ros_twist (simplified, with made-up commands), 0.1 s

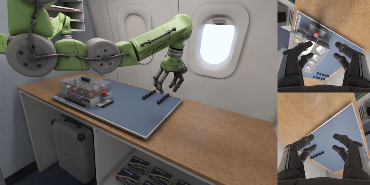R 486 -385 189, 10 14 -98, -82 57 -1, 51, tips 18 -33 147, 18 34 147, -18 34 147, -18 -34 147. L 475 241 187, 6 -13 -99, 88 47 0, 61, tips 19 38 146, 18 -38 147, -18 -38 147, -18 38 147. Base. Camera -151 -629 435, 79 48 -38, 54 -84 5

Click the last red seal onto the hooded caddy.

right_twist: {linear: {x: 0.000, y: 0.000, z: 0.000}, angular: {x: 0.00, y: 0.00, z: 0.00}}
right_gripper: {position: 0.051}
right_thumb: {thumb_x: 0.000, thumb_y: 0.000, thumb_z: 0.000}
right_index: {index_x: 0.000, index_y: 0.000, index_z: 0.000}
right_middle: {middle_x: 0.000, middle_y: 0.000, middle_z: 0.000}
right_ring: {ring_x: 0.000, ring_y: 0.000, ring_z: 0.000}
left_twist: {linear: {x: 0.019, y: 0.198, z: -0.002}, angular: {x: -0.11, y: -0.07, z: 0.29}}
left_gripper: {position: 0.060}
left_thumb: {thumb_x: 0.000, thumb_y: 0.000, thumb_z: 0.000}
left_index: {index_x: 0.000, index_y: 0.000, index_z: 0.000}
left_middle: {middle_x: 0.000, middle_y: 0.000, middle_z: 0.000}
left_ring: {ring_x: 0.000, ring_y: 0.000, ring_z: 0.000}
cmd_vel: {linear: {x: 0.000, y: 0.000}, angular: {z: 0.00}}
